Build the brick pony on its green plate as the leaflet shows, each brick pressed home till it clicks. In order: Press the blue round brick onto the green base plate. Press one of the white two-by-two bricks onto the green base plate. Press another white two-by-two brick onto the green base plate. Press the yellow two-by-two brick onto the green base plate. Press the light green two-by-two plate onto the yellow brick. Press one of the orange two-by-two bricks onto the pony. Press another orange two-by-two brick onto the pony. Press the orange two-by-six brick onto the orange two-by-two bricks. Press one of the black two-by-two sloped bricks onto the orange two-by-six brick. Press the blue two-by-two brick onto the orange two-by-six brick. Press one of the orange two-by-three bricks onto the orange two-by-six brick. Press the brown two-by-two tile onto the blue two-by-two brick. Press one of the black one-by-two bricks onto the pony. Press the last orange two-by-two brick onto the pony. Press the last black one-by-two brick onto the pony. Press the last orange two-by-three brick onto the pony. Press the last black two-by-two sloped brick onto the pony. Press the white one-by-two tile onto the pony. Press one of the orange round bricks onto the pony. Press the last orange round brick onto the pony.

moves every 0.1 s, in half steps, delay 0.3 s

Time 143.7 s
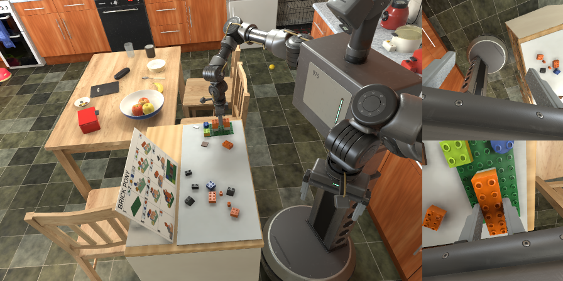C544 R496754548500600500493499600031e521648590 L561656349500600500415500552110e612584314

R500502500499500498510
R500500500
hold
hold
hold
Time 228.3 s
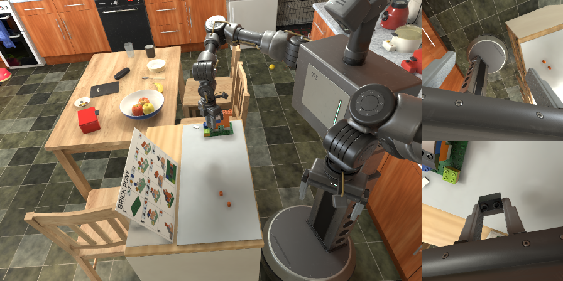C544 R485727515499600500563500422031e499636567 L560656349500600500415500552110e612585315

R500500500500500500500
hold
hold
B500500495
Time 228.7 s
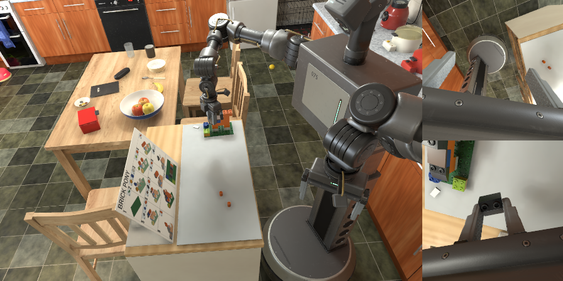C544 R486726518500600500557500418031e503635572 L560656349500600500415500552110e612584314

B500500484
B500500472
B500500472
B500500485
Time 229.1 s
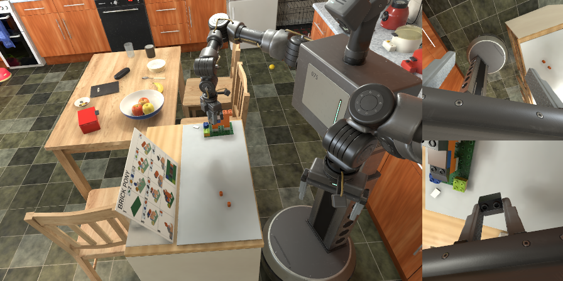C544 R487726519500600500556500417031e503635572 L559656350500600500415500553110e612584314

hold
hold
hold
R500498497
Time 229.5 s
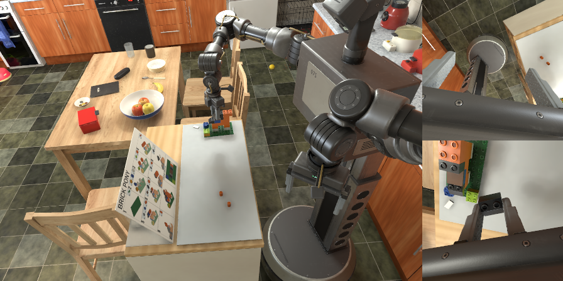C544 R491727528500600499551500414031e511635580 L552656354501600500419501558110e602584315

hold
hold
hold
hold
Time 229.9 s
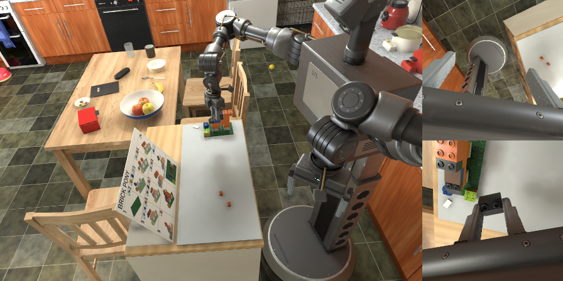C544 R491726526500600500551500414031e511635579 L553657353500600500418500558110e602584315

hold
hold
R508498521500512500500
R518496547500526500500
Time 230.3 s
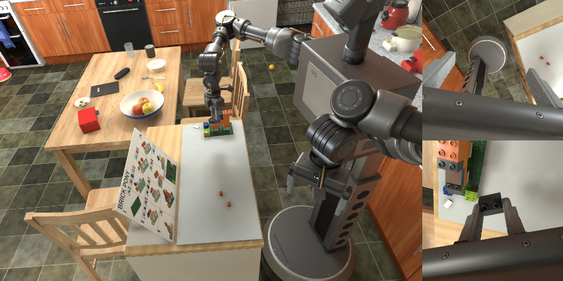C544 R491726527500600500551500414031e511635579 L553656353500600500418500558110e602584315

R525496564500534500500
R529496568500538500500
R529502568500540500500
R527510562500538500500
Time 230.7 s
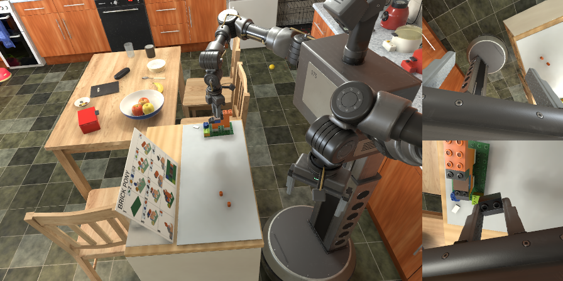C544 R493726532500600500541500409031e514636583 L553657353500600500418500558110e602584315

R519526546502532499500
R509536526502524499500
R503532510
R501522502500504500500
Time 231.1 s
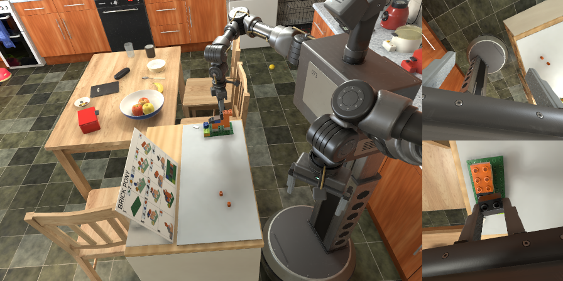C544 R498727546500600500515500401031e527638594 L553656353500600500418500558110e602584315

hold
hold
hold
R500500500
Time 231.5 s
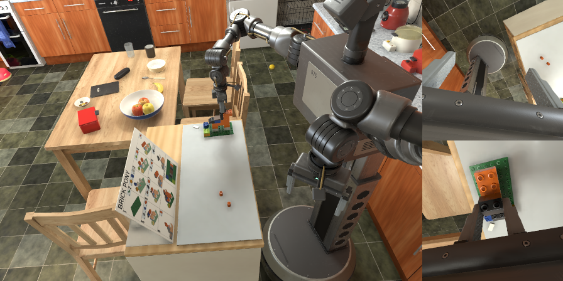C544 R499733548500600500507500400031e528640595 L553656353500600500418500558110e602584315

hold
R498504501
R500506503
R501508502
R500506500
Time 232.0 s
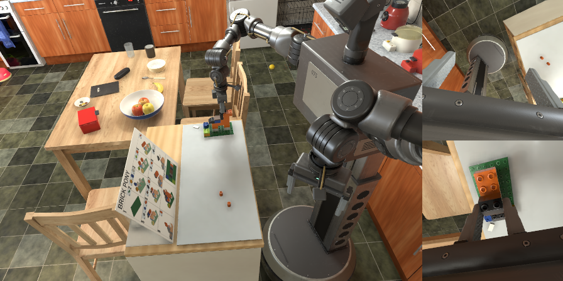C544 R499733548500600500507500400031e528640595 L553656353500600500418500558110e602584315

R500508500
R500514500
R500522500
R500528500
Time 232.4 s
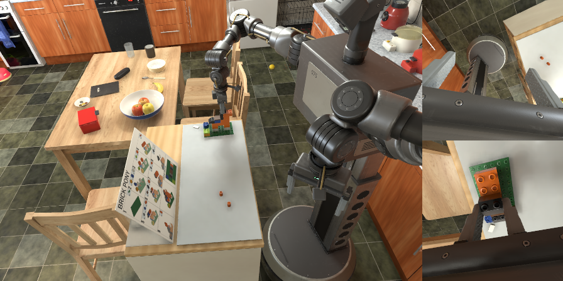C544 R499734548500600500507500400031e528641595 L553656353500600500418500558110e602584315

R500530500
hold
hold
R500512500
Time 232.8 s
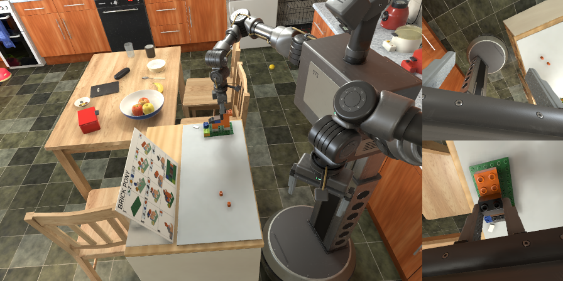C544 R499734548500600500507500400031e528641595 L554656353500600500418500558110e602584315

R500498500500500500500
R500496500
R500496500
hold
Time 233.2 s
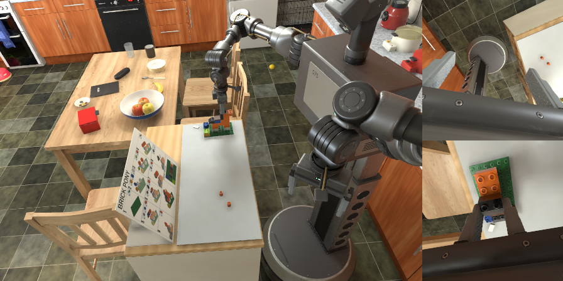C544 R499734548499600501507501400031e528641595 L553657353500600500418500558110e602584315

hold
R500502500
R498508501
R498512501
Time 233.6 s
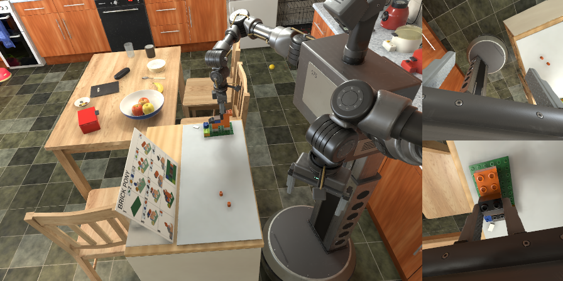C544 R499734548499600501507501400031e528641595 L553656353500600500418500558110e602584315

R500514500e494496499
R500518500
R500522500
R501522502
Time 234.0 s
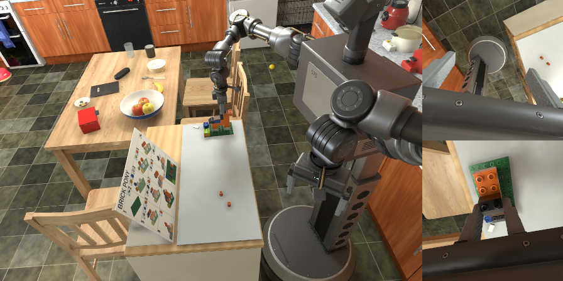C544 R499735548499600501507501400031e528641594 L553656353500600500418500558110e602584315

hold
R501522502
hold
hold
R501512502
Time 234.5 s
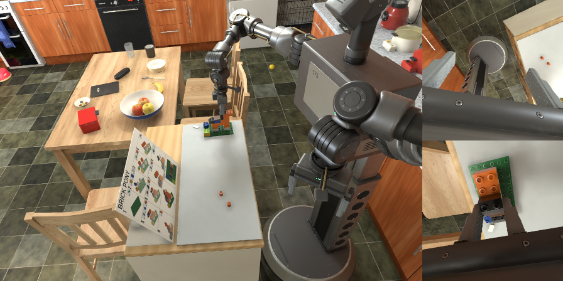C544 R499735548499600501507501400031e527641594 L554656353500600500418500558110e602584315

R501504502499500498510
R501502502
hold
hold
R502498499
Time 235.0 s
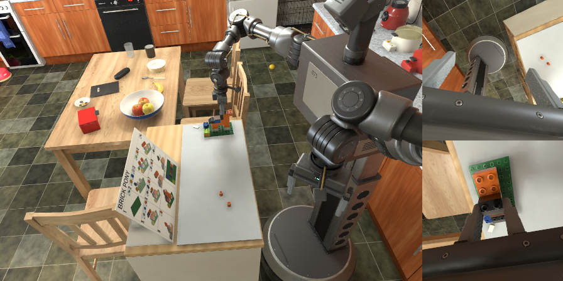C544 R499735548499600501507501400031e527641594 L553656353500600500418500558110e602584315

hold
hold
hold
R500478500
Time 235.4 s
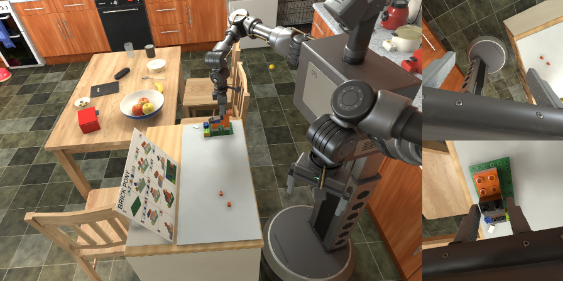C544 R499735548499600501507501400041e528641594 L553656353500600500418500558110e602584315

R500456500499502498500
R491450502499506498500
R478464504499512498485
R452494509500518500500
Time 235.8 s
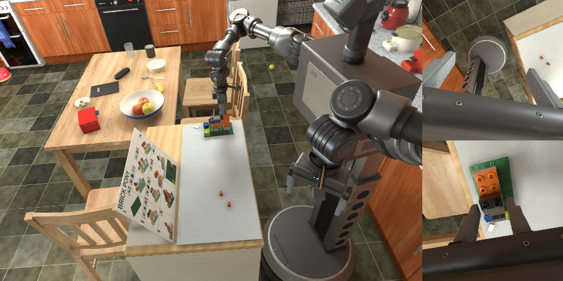C544 R499733548499600501507501400041e528640595 L553656353500600500418500558110e602584315

R431526514500522500500
R416554518500528500500
R412568519500532500500
R412574519501532502500e445522454
